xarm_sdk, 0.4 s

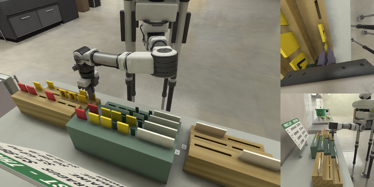R 470 -313 67, 1 -1 -100, -95 31 -1, 5. Base. Camera 1110 -39 623, -77 -3 -64, -5 100 1
arm.set_servo_cartesian([470.2, -312.7, 67.2, -179.6, -0.3, -108.1])
arm.set_gripper_position(38)
base.move(0.0, 0.0, 0.0)

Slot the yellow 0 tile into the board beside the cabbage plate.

arm.set_servo_cartesian([470.2, -312.8, 92.6, -179.6, -0.4, -108.1])
arm.set_gripper_position(0)
base.move(-0.1, 0.2, 0.0)
